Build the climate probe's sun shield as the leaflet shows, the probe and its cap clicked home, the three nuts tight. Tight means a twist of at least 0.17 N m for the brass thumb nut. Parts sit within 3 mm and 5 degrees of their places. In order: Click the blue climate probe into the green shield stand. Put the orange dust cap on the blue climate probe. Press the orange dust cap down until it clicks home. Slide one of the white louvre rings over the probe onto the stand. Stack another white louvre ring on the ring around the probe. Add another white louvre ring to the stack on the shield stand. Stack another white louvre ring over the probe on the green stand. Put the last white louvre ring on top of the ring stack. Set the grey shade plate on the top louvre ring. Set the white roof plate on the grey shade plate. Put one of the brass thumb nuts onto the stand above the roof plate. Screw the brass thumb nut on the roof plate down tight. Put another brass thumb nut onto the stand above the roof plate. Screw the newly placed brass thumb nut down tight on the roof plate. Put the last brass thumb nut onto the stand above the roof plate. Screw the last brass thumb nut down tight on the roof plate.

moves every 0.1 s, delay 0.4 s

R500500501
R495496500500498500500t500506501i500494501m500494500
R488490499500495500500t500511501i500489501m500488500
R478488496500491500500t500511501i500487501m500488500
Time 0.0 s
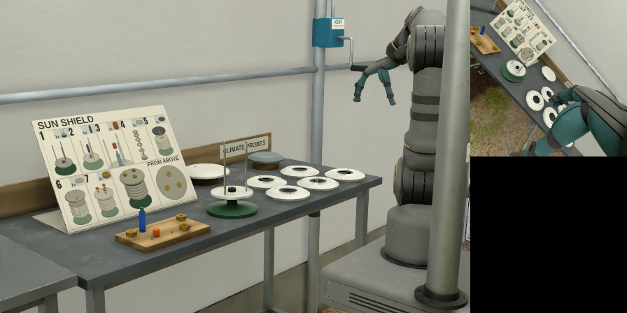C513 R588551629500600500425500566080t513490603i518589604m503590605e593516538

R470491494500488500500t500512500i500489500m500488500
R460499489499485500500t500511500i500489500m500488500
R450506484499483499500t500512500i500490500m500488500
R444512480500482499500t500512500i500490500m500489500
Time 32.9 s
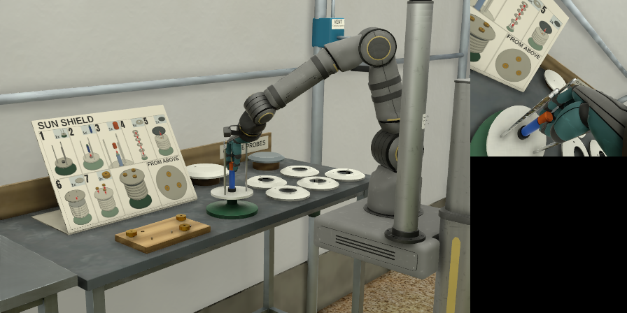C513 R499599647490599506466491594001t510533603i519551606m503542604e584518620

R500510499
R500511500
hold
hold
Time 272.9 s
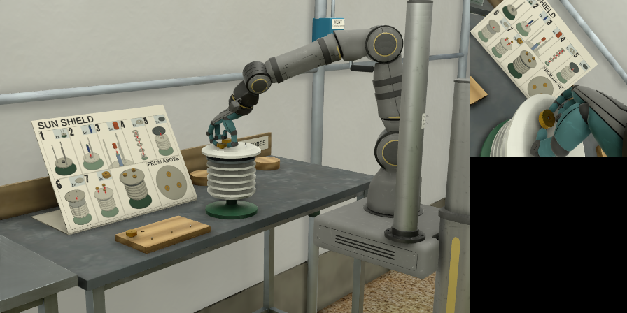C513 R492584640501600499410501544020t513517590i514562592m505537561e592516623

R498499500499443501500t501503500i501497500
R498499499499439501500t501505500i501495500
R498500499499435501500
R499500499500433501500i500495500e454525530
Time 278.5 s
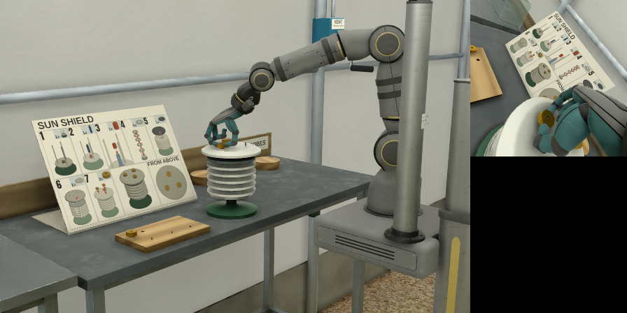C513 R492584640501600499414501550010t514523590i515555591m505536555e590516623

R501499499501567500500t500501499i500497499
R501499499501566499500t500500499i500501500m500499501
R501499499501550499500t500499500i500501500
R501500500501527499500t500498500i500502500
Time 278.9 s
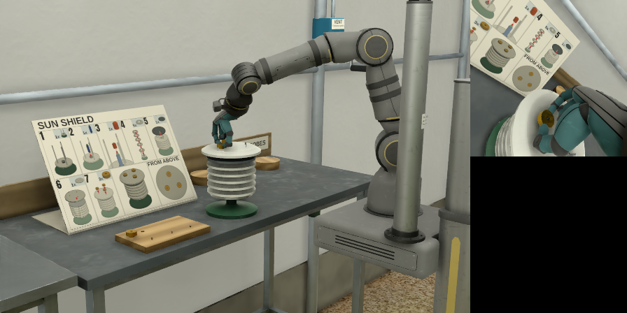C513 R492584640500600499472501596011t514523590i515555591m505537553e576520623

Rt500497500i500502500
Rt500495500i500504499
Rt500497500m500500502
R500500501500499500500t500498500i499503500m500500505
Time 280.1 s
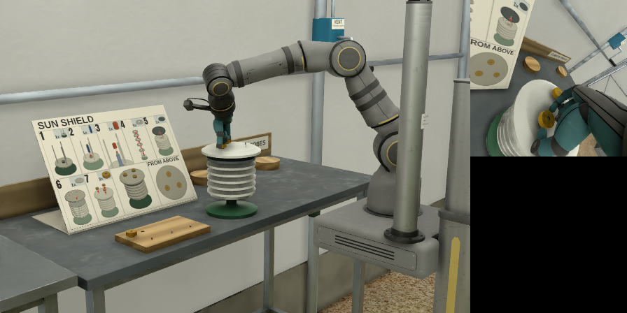C513 R492584640500600499498501600019t514517590i514562591m505536561e575521623

R499499502499448501500
R498499502500451501500
R498499503500453501500
R498499502500453500500
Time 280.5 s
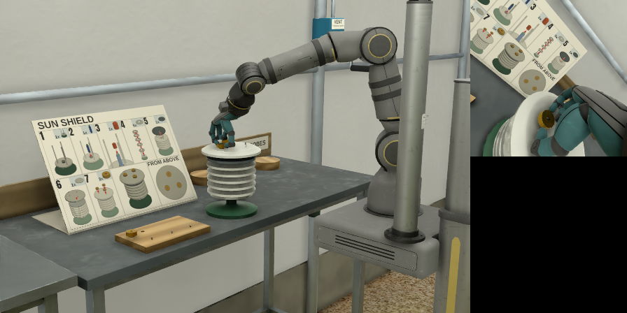C513 R492584640501600500426501567019t514517590i514562591m505536562e590516623

R498499501500449500500
R498499500499444501500t500502500i500498500
R498499500499439501500t500505500i500495500
R498499499499436501500
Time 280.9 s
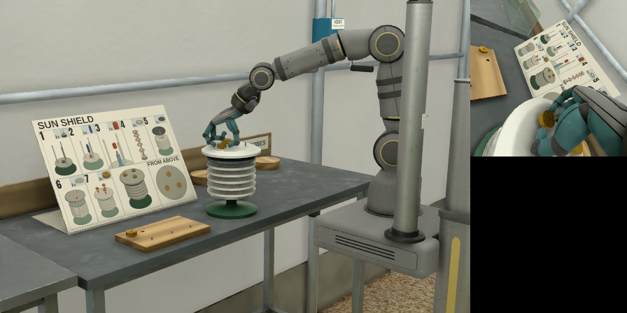C513 R492584640501600500401501513019t514517590i514562591m505536562e591516625

R499500499499434501500i501495500
R500500499499438500500t500498500i500495500
R500500500500475500500t500497500i501495500
R500501501500520500500t500500499i500499500
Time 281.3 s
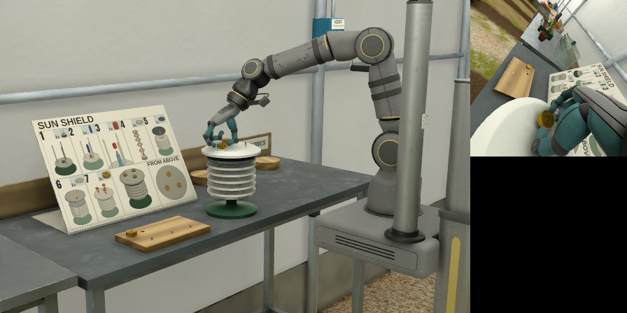C513 R491584640501600500416501445015t514520590i514559591m505536562e581520633

R502500502500554500500t500504499i500498498m500500499
R503499503500564500500t501507498i501496497m500500497
R502499503500564500500i501494497
R502499502501561500500t501506499i501493498m500500497
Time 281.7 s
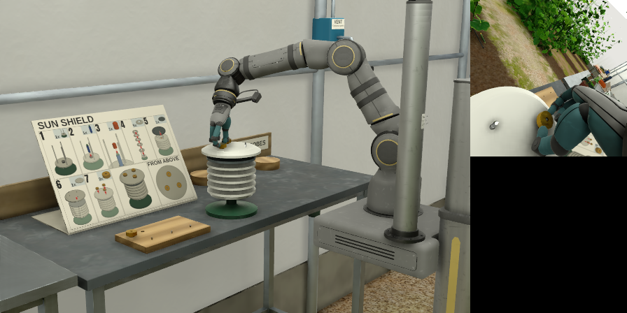C513 R490584640500600500458500409014t514519590i515554592m505536562e573524639

R502499501501556500500m500500497
R502499501500551500500
R502500500500547501500m500500497
R502500500500547500500
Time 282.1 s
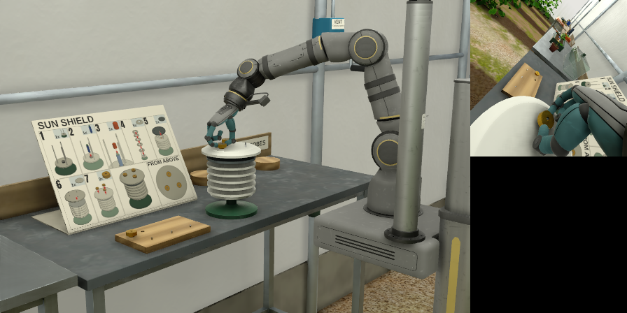C513 R491584640501600500403501474011t514522590i515555591m505536559e588517628

R502500500501548500500
R502500500501552500500m500500498
R502500500501557500500
R501500500501563500500
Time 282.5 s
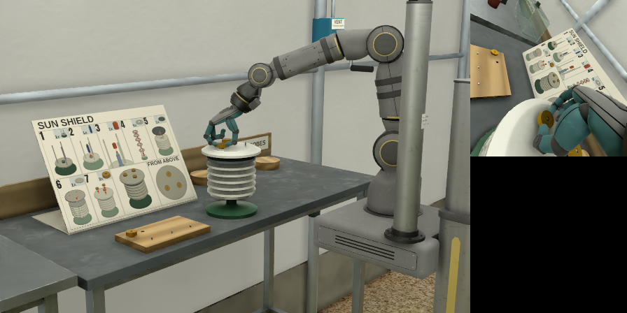C513 R492584640501600499406501535010t514523591i514555592m506536556e592516624

R501500499501566500500m500501499
R501499499501567500500t500503499i501495498e446521495
R501499499501567499500t500501499i500498499m500500501
R501500499501556499500t500499500i500501500m500499501
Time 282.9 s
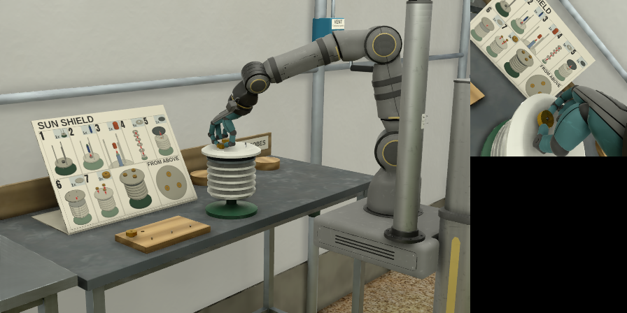C513 R492584640500600498451502587010t514523591i514555592m506536554e584518623

R501500500501515499500t500498500i500502500
R501500502501471500500t500498500i500502500
R501499502500442500500t500497500i500502500
R501499502500435500500t499495500i499505499m500500501
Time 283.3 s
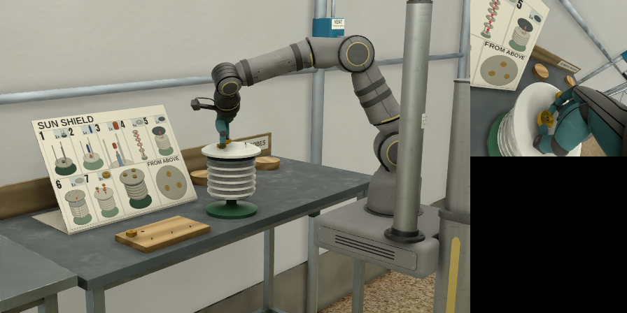C513 R492584640499600499522501598011t514522591i514555592m506537554e565526622

R500499502500434500500m500500504
R500499502500435500500t500499500m500500505
R499499501500439500500i500501500m500500505
R499499501500444500500m500500504
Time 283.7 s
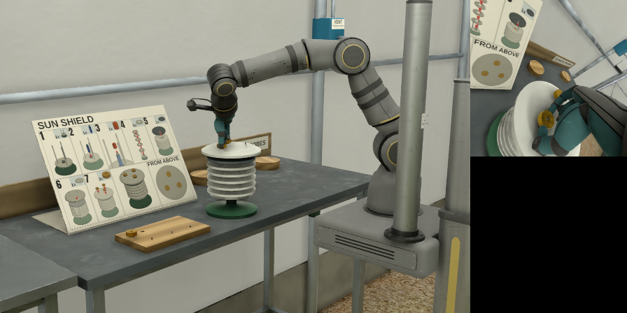C513 R492584640500600500490500599015t514519591i514558592m506536555e577520623

R498499501499449501500t501505500i501495501m500501503
R498499502499452501500
R498499503500454501500i500495500
R498499502500451500500t500502500i500495500
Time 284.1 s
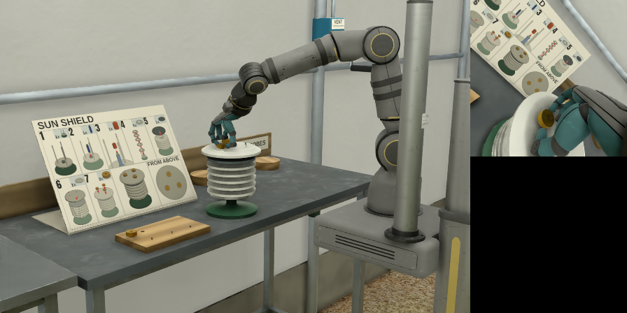C513 R492584640501600500422501562019t514517591i514562591m506536560e590516623

R498499500500447501500i500499500
R498499500499458501500t499498499i500498499
R499499500500494501500t500501498i501496497m500500498
R501500501500530500500t500504498i501494497m500500497
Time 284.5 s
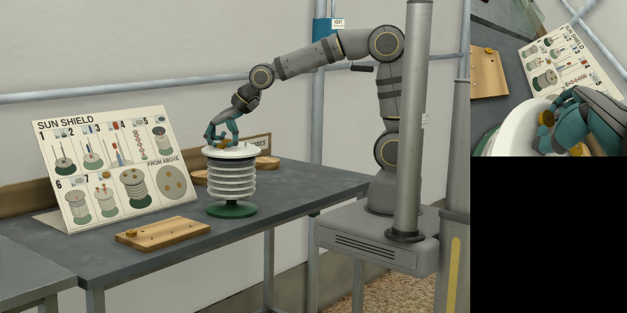C513 R492584640501600500400501507013t514521591i514557592m506537562e590516625

R502499500500547500500t500502499i500498499
R502499500500549501500t500502500i500497500m500500497
R502499500500547501500t501502500
R502499500500548501500t501503500i501495499m500500497
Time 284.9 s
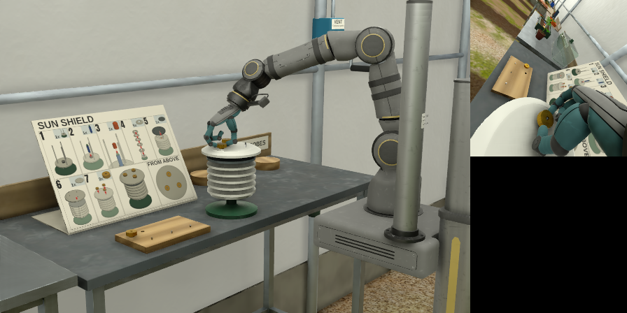C513 R491584641501600500402501481012t514522590i515555591m506537561e588517627

R501499500501550500500t501503499i501494498
R501499500501554500500t501504498i501493497m500500497
R501499500501560500500t501505498i501492497
R501499500501564501500i501493497m500500498
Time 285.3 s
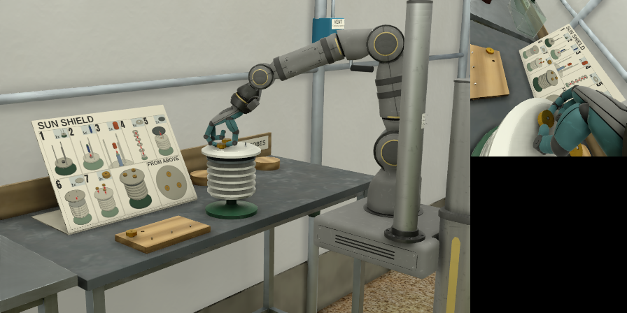C513 R492584640501600499406501533011t514523590i514556592m506537558e592516623

R501499499502567500500m500500498
R501499499502567500500t501502499i501496499m500500499
R501499499501567500500t500500499i500500501m500500501
R501500499501542500500t500499500i500501500
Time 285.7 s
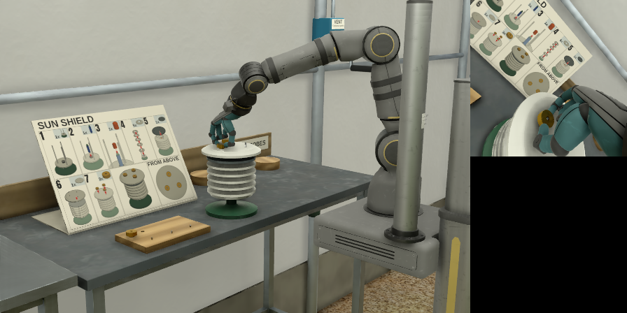C513 R492584640501600498449502586011t514523590i514555592m506537555e582518623

R500500501500498500500t500498500i499502500
R500499502500458500500t500497500i499502499
R501499503500438500500t500497500i500502499
R501499502500434500500t500496500i500503500
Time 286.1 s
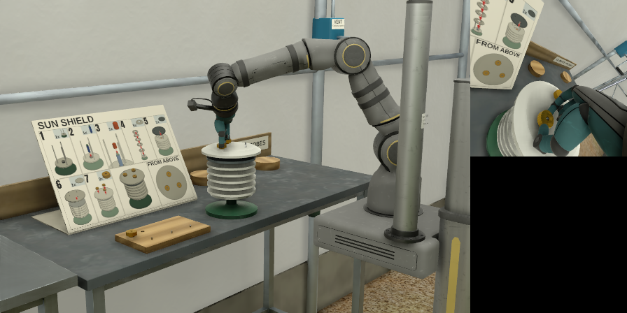C513 R492584640500600500529501596011t513522590i515556592m506537554e564527622

R500499502500433500500i500503500m500500503
R499499501500436500500m500500505
R499499501500442501500m500500505
R499499501499447501500m500500504
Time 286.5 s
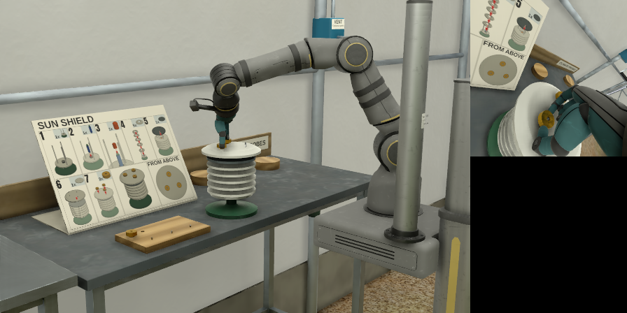C513 R492584640500600499472501596017t513519590i514559591m506537555e578519623

R499499502499450501500
R498499503500452501500m500500502
R498499502500453501500
R498499501500450500500
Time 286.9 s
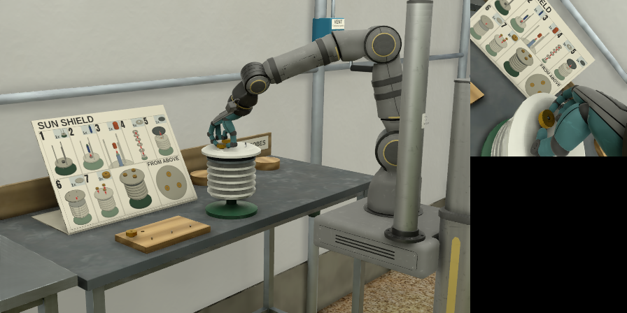C513 R492584640501600500418501557019t513517590i514561592m506537560e591516623

R498499500500446500500
R497499500499457501500
R498499500499476502500
hold
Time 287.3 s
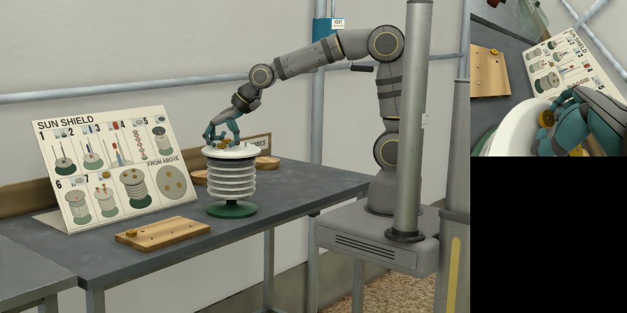C513 R492584640501600500400501500019t513517590i514561592m506537562e590516626

hold
R501500501500500500500
hold
Rt500501500i500499500
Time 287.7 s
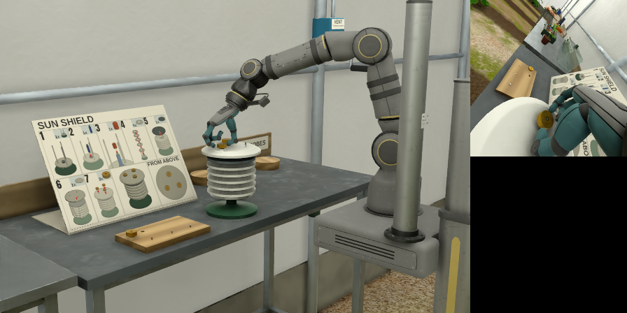C513 R491584640500600500410500456020t513517590i514561592m506537562e585518630

Rt501505500i500495500
hold
Ri501495500
Rt500502500i500495500
Rt500497500i501495500
Rt500501499i501496498
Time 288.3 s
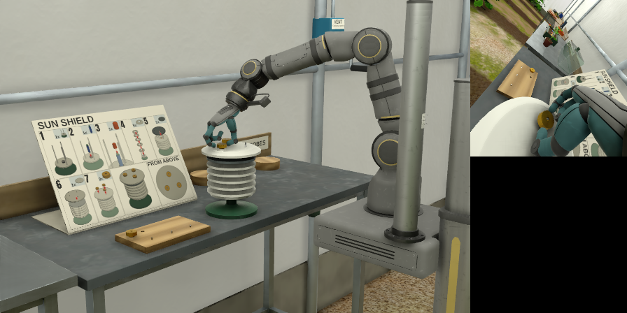C513 R491584640500600500410500455014t514520590i514557592m506537562e585518630

Rt501508497i502492495m500500497
Rt501514495i502487492
Rt501513495i502487493
Rt501515494i503485492m500500497
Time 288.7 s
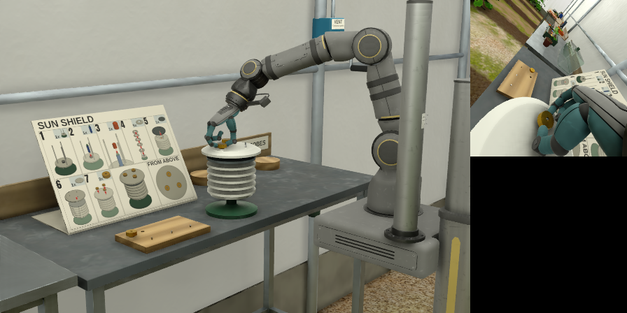C513 R491584640500600500410500455013t514520590i515554592m506537562e585518630

Ri503484492
Rm500500497
Rm500500497
hold
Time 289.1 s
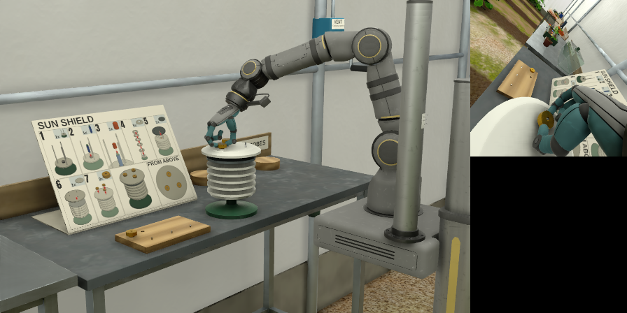C513 R491584640500600500410500455011t514522590i515554592m506537559e585518630

hold
R501500500500504499500t502514493m500500498
R501500500500508499500
R501500500500511500500
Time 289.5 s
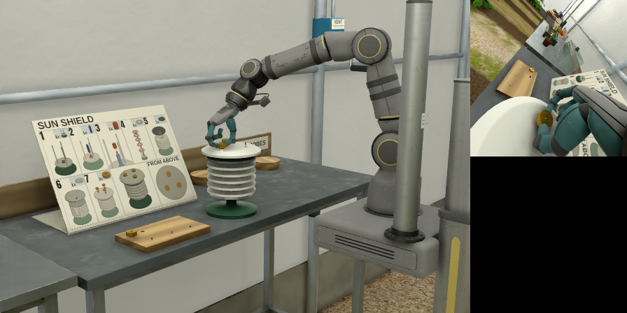C513 R491584641499600500410499456010t514522591i519554592m506537555e585518630

R501501500500512500500
R501501500500513500500
R501501500500513500500
R501501500500512500500t504514493i498484491m500501499
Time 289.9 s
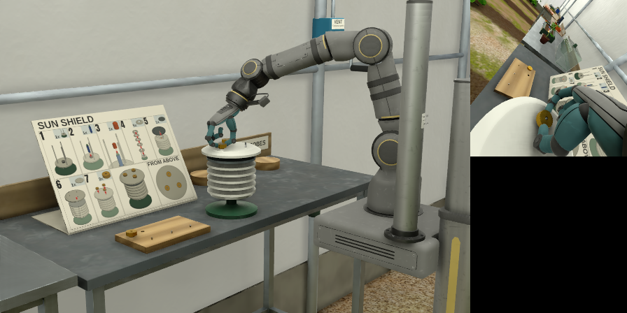C513 R491584641500600500406500465010t513523591i520554592m506537553e586517629

R501500500500513500500
R501501501500519499500
R501501502500525500500
R501500501500523500500
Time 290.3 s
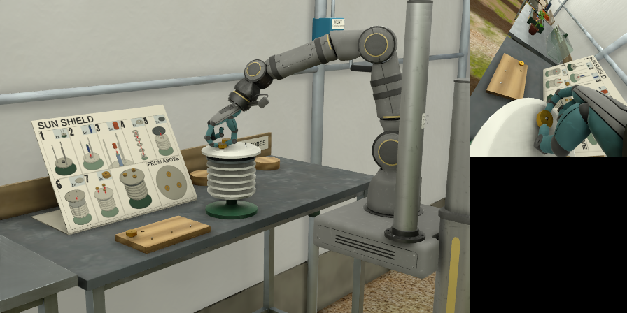C513 R491584641500600500402500478010t513523591i518554592m506537553e588517627

R501500501500517500500i503485492
R501500501500512500500
R501500501500511500500
R501500501500511500500
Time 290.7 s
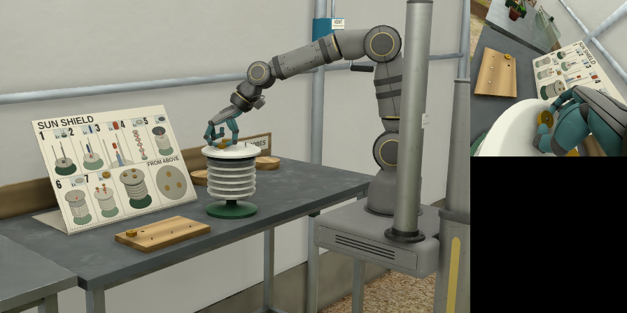C513 R491584640500600500400500504011t515523591i515554592m506538552e591516625

R501500501500511500500
R501500501500510500500
R501500501500510500500
R501500501499511500500
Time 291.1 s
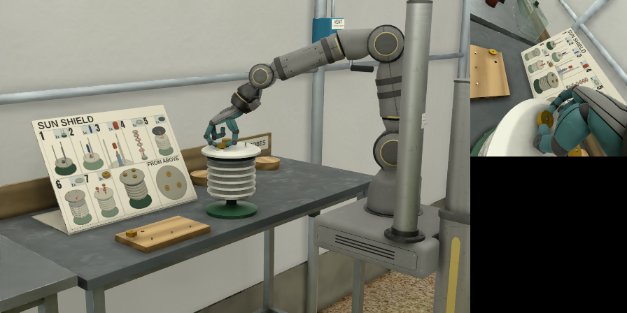C513 R492584640500600500402500521011t514523591i516555592m506538552e592516624

R501500501499511500500
R501500501500511500500
R501500501500512499500
R501500501500518499500
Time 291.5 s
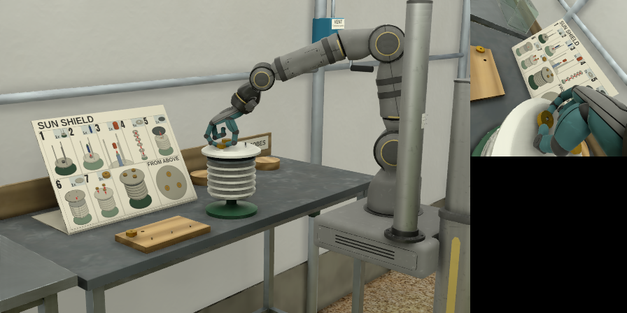C513 R492584640500600500405500531011t514523591i516555592m506538552e592516624

R501500501500524500500
R501500501500523500500
R501500501500518500500
R501500501499513500500
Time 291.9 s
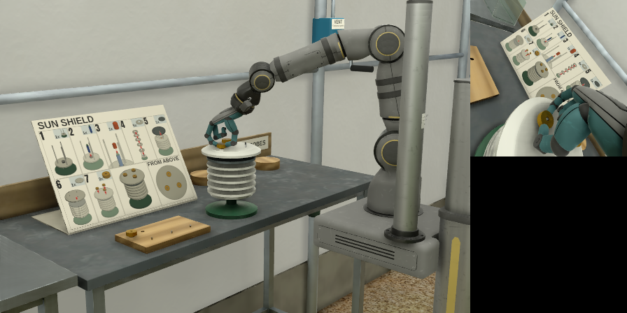C513 R492584640500600500411500546011t514523591i516555592m506538552e591516623

R501500501500511500500
R501500501500511500500
R501500501500511500500t505514493i502484491
R500500501500498500500
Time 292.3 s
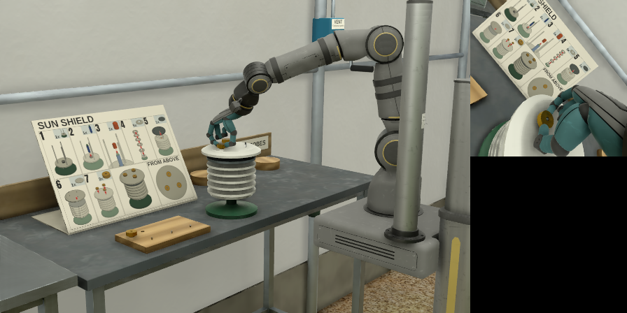C513 R492584640500600500425500566011t513523591i516555592m506538552e589516623

hold
hold
hold
hold
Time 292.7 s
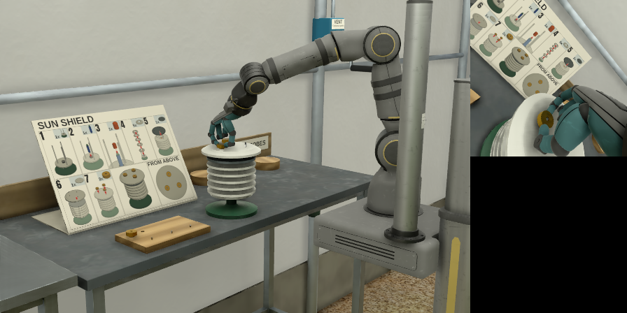C513 R492584640500600500432500573011t513523591i516555592m506538552e588517623

R500499501500507500500
R501499501500513500500
R501499501500518500500
R501499501500518500500
R501499501500513500500
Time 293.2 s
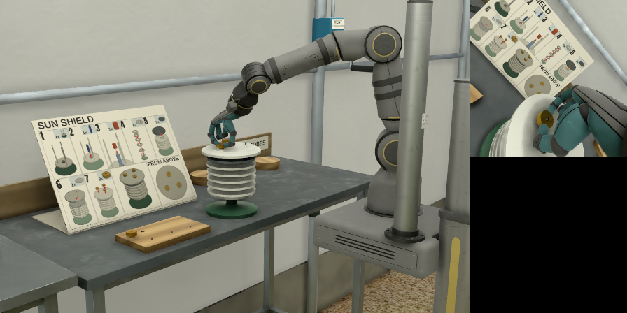C513 R492584641500600500429500571011t514523591i516554592m506538552e588516623

hold
hold
hold
R501500501499507500500
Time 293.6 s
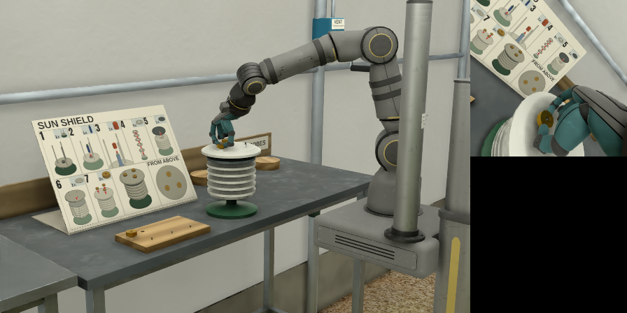C513 R492584640500600501443500583011t514523591i516555592m506538552e585517623

R501500501499512500500
R501500501500511500500
hold
hold
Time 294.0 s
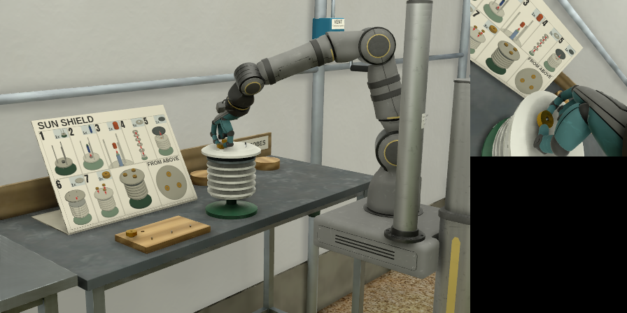C513 R492584640500600500449500586011t513523591i516555592m506538552e584517623

Rt507515493
hold
hold
R500500501500507500500
